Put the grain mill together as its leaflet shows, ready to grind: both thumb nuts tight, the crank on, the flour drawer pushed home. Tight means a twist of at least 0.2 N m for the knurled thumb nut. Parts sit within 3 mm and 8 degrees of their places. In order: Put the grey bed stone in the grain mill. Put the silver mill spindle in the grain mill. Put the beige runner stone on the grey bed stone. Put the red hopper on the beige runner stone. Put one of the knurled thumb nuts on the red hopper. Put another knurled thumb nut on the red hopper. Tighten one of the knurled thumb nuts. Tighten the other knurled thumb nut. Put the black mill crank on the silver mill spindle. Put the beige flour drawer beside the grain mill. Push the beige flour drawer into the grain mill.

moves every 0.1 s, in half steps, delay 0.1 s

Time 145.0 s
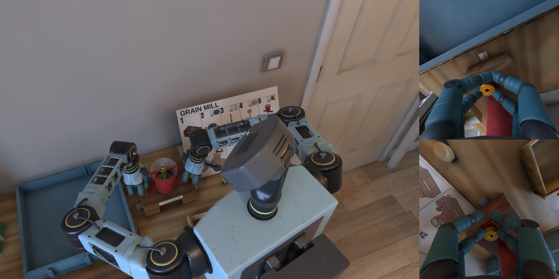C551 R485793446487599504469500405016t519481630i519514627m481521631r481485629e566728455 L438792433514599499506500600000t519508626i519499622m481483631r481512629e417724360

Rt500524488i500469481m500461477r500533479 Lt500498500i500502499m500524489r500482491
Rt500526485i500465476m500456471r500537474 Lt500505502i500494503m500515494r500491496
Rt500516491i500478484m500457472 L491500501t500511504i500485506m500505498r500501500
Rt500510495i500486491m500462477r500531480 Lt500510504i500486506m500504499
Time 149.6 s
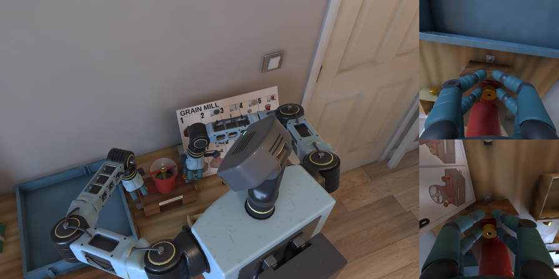C551 R483792448487599496523500403008t519487630i519511630m481519631r481482630e566726456 L436793430512599507452500588001t519510629i519492629m481482631r481518631e413723352

Rt500524485i500466473m500456469r500542470 Lt500485491i500524483m500537477r500463478
Rt500515491i500477483m500462477r500536478 Lt500491495i500515490m500530484r500471485
Rt500508495i500486490m500470484r500529485 Lt500498498i500506495m500522490r500479491
Rt500502499i500494496m500479491r500520492 Lt500504501i500497500m500512495r500489496
Rt500496502i500504501m500488496r500511497 Lt500509503i500488504m500503499r500497499
Rt500492503i500511504m500495499r500503499 Li500489504m500504499r500497499
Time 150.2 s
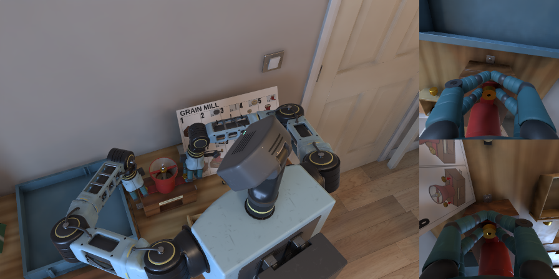C551 R483792448487599496523500403000t519492627i519503626m481518631r481483630e566726456 L436793430512599507452500588000t519509627i519496626m481482631r481518631e413724352

Lt500501500i500499500m500512496r500489496
Rt500500499i500500499m500487496r500511496 Lt500485493i500521488m500529485r500472486
Rt500515493i500479488m500470485r500529486 Lt500474485i500535474m500542471r500459472
Rt500525485i500465474m500457471r500542472 Li500531477m500543470r500458471
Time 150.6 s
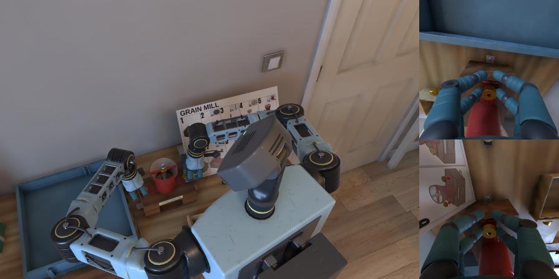C551 R483792448487599496523500403010t519485629i519511629m481519631r481482631e566726456 L436793430512599507452500588001t519511628i519493627m481482631r481518630e413724352

Rt500522487i500470477m500456469r500543470 Lt500487493i500519487m500537478r500464479
Rt500514492i500480486m500462476r500536477 Lt500493497i500511494m500529485r500472486
Rt500508496i500488493m500470484r500529485 Lt500499500i500502499m500521491r500480492
Rt500502499i500496498m500478490r500520491 Lt500506502i500493503m500511496r500490497
Rt500495502i500505502m500488495r500511496 Lt500510503i500486505m500503499r500497499
Rt500491504i500513505m500495499r500503499 Li500488504r500497499
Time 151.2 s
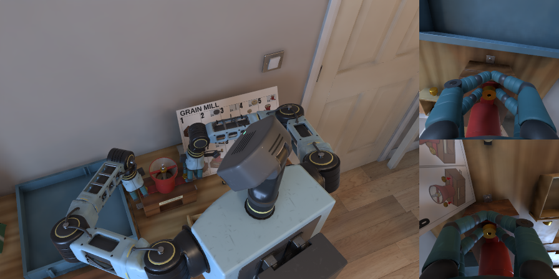C551 R483792448487599496523500403000t519491627i519502625m481518631r481483631e566726456 L436793430512599507452500588000t519510627i519496625m481482631r481518630e413724352

Rt500492503 Lt500494498i500508496m500521492r500480492
Rt500506498i500492496m500478491r500520492 Lt500479490i500528482m500537479r500464480
Rt500521489i500472481m500462478r500536479 Lt500473485i500536474m500543470r500457471
Rt500527484i500464473m500456469r500543470 Lt500482489i500525481r500458471
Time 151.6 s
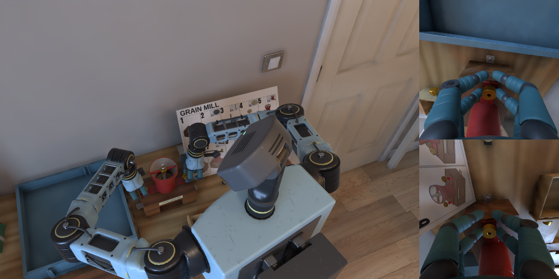C551 R483792448487599496523500403010t519485629i519511628m481518631r481482631e566726456 L436793430512599507452500588000t519508627i519497624m481483631r481518630e413724352

Rt500519488i500474479 Lt500488493i500517488m500537477r500464478
Rt500513492i500482487m500462476r500536477 Lt500494496i500509494m500529484r500472485
Rt500507496i500490493m500470484r500529485 Lt500500499i500500499m500521491r500480492
Rt500500499i500498499m500478490r500520491 Lt500506503i500491504m500511496r500490497
Rt500494502i500507503m500488495r500511496 Lt500510504i500485506m500504499r500498499
Rt500490504i500514506m500495499r500503499 Lm500504499r500497499
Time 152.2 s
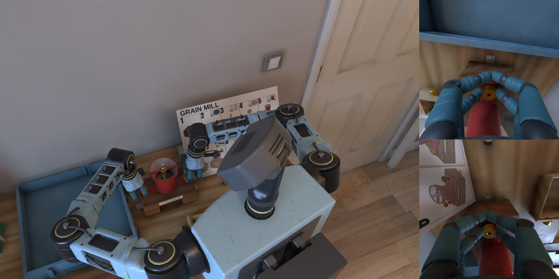C551 R483792448487599496523500403000t519491626i519502624m481518631r481483631e566726456 L436793430512599507452500588000t519510627i519496624m481482631r481518631e413723352

Ri500513505 Lt500494497i500508496m500521491r500480491
Rt500506497i500493496m500478490r500521491 Lt500479489i500529482m500536478r500464479
Rt500522489i500472482m500462478r500536479 Lt500473484i500536473m500543469r500457470
Rt500527484i500464473m500456469r500543470 Lt500482489i500525481m500542470r500458471
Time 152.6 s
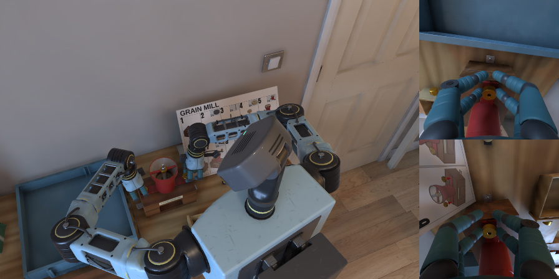C551 R483792448487599496523500403012t519484629i519512628m481518631r481482631e566726456 L436793430512599507452500588000t519509626i519496624m481483631r481518630e413724352

Rt500518489i500475480 Lt500489494i500516489m500536478r500464479
Rt500512494i500483488m500462477r500536478 Lt500495498i500508495m500529485r500472486
Rt500506497i500491494m500470484r500529485 Lt500501501i500500501m500521491r500480492
Rt500500501i500499499m500478490r500520491 Lt500507503i500491504m500511496r500490496
Rt500494503i500508504m500488496r500511497 Lt500511504i500485506m500503499r500497499
Rt500490504i500514506m500495498r500503499 Lm500504499
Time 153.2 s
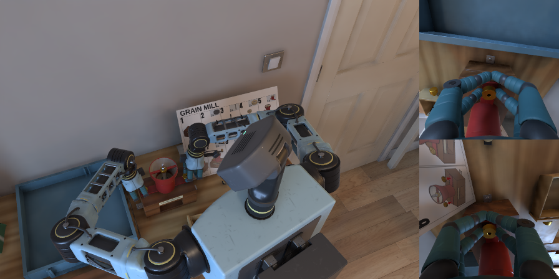C551 R483792448487599496523500403000t519491626i519502623m481518631r481483630e566726456 L436793430512599507452500588000t519511627i519496624m481482631r481518630e413723352

Lt500494498i500507497m500521492r500480492
Rt500506497i500492496m500478491r500521491 Lt500478489i500528482m500536479r500464480
Rt500522489i500471482m500463478r500536479 Lt500472484i500536473m500543469r500457470
Rt500527484i500464473m500456469r500543470 Lt500482489i500525481m500542470r500458471
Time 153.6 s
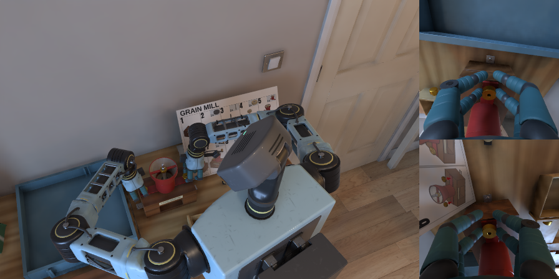C551 R483792448487599496523500403012t519484629i519512628m481518631r481482631e566726456 L436793430512599507452500588000t519509626i519496624m481483631r481518630e413723352

Rt500518489i500475480 Lt500489494i500516489m500537477r500464478
Rt500512493i500483488m500462477r500536478 Lt500495498i500508496m500529485r500472486
Rt500506497i500491495m500470484r500529485 Lt500501501i500500501m500521491r500480492
Rt500500501i500499499m500478490r500520491 Lt500507503i500491504m500511496r500490496
Rt500494503i500508504m500488496r500511496 Lt500511504i500485506m500503499r500497499
R501500497500504500500t500490504i500515506m500495499r500503499 L502498499500506500500m500504499r500497499
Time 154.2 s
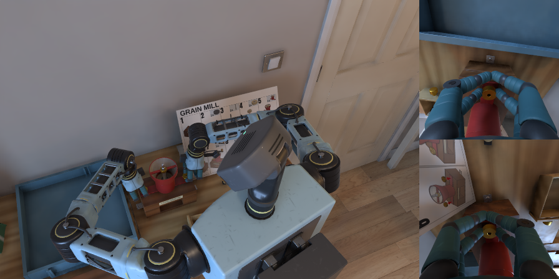C551 R483792448487599496523500403000t519491626i519502623m481518631r481483630e566726456 L436793430512599507452500588000t519511627i519496624m481482631r481518631e413723352

R502500492500534500500e497498499 L499498503500534500500t500494498i500507497m500521492r500480492
R503500486500568500500t500506497i500493496m500478490r500521491 L497500511500568500500t500478489i500529483m500536479r500464480
R501500483500592500500t500522489i500471482m500463478r500536479 L498500515500592500500t500473484i500536473m500543469r500457470
R499500482500594500500t500527484i500464473m500456469r500544470 L500498516500594500500t500482489i500525481
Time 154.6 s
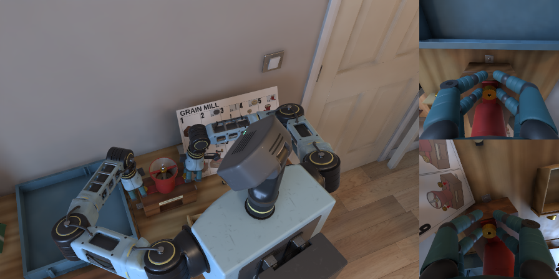C551 R483792447486599499505500400013t519484629i519513628m481518631r481482631e566726456 L436793430513599504469500595000t519509626i519496624m481483631r481518631e414723354

R499498487500566500500t500518489i500475481r500543470 L502498511500566500500t500489494i500516489m500537477r500464478
R500498493t500512493i500483488m500462477r500538477 Lt500495497i500508495m500529484r500472485
Rt500506497i500491495m500470484r500530484 Lt500501501i500500501m500521491r500480492
Rt500502499i500496498m500475488r500525488 Lt500504502i500495502m500516493r500485494
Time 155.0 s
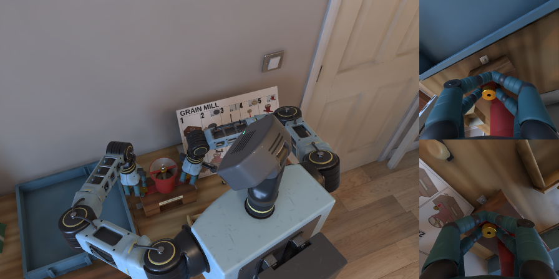C551 R482792445487599505463500407000t519492626i519501622m481517631r481482631e565728455 L436793433514599498512500599000t519508626i519498623m481482631r481517630e416723359

Rt500497501i500504501m500482492r500518492 L501498497501502502500t500508503i500490504m500511496r500490497
R507500496500500500500t500486504i500518506m500497498r500504498 Lt500514504i500480506m500501499r500500499
Rt500479505i500528507m500507500r500493500 Lt500517504i500477506m500494500r500507501
Ri500525506m500509500r500492500 Lm500493500r500508500
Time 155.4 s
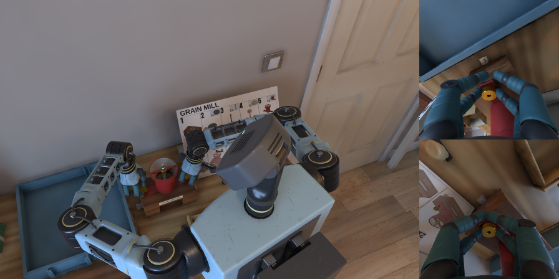C551 R482792445487599505462500408003t519487627i519506624m481518631r481481631e565728455 L435793433514599498513500599011t519517629i519489626m481481631r481519631e416723359

Rt500491501i500515503m500509500r500492500 Lt500506501i500490502m500493500r500508501
Rt500498500i500505501m500505500r500496500 Lt500501500m500496500r500504500
Rt500501500m500501500 Li500499501m500499500r500501500
Rt500502500i500499500r500501500 L502500499t500499500
